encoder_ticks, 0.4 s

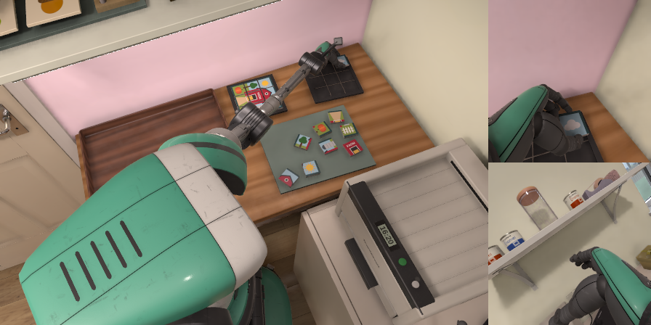R joints 13 9 3 134 26 -52 66, 518 -148 378, 60 78 -15, 79 -56 26, 96, tips 15 -12 123, 21 106 124, 4 106 125, -13 107 122, -28 104 102. L joints 28 44 29 39 9 -30 72, 462 819 46, 70 13 -70, 17 -99 0, 28, tips 15 -17 125, 16 -74 125, 6 -45 63, -10 -43 56, -22 -42 51. Torso joints 326. Base. Camera 152 -181 1096, -4 50 -87, 100 -4 -7
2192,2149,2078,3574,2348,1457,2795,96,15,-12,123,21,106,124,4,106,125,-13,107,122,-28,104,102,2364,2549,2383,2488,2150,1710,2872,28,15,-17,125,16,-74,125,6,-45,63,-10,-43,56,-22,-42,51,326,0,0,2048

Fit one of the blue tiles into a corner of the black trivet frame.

2192,2149,2078,3574,2348,1456,2795,96,15,-12,123,21,106,124,4,106,125,-13,107,122,-28,104,102,2399,2554,2369,2435,2150,1732,2861,12,17,-32,122,17,-61,123,6,-45,63,-10,-43,56,-21,-41,52,326,0,0,2048
